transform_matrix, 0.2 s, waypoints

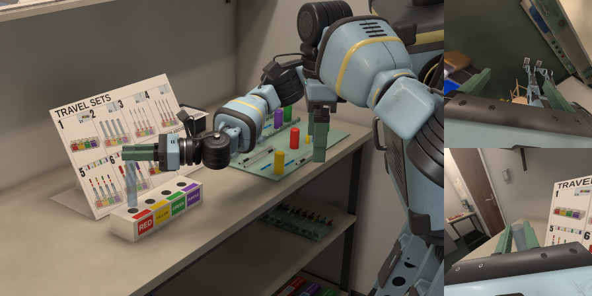R 684 27 213, 99 14 -1, 14 -99 0, 24. L 280 325 381, 0 0 -100, 0 -100 0, 110. Base. Camera 385 1348 807, 5 -92 -40, -100 -6 1
right matrix: 0.006 0.140 0.990 0.684 -0.004 -0.990 0.140 0.027 1.000 -0.005 -0.006 0.213; gripper: 0.024
left matrix: 1.000 0.000 0.000 0.280 0.000 -1.000 0.002 0.325 0.000 -0.002 -1.000 0.381; gripper: 0.110
base: 0.000 0.000 0.000

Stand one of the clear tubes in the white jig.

right matrix: 0.047 0.139 0.989 0.684 -0.004 -0.990 0.140 0.027 0.999 -0.010 -0.046 0.199; gripper: 0.020
left matrix: 1.000 0.001 0.001 0.280 0.001 -1.000 0.001 0.324 0.001 -0.001 -1.000 0.381
